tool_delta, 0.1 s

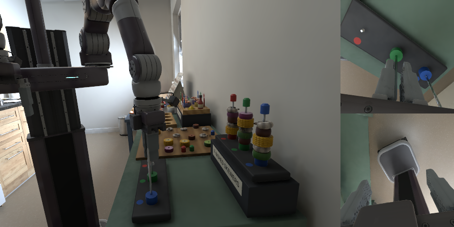R -424 86 451, 0 100 0, -94 0 -34, 94. L -61 215 456, -1 100 0, 49 0 -87, 14. Base. Camera 317, -1 23 97, 100 4 0

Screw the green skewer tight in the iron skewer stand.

L500500499501500443500 B500500500
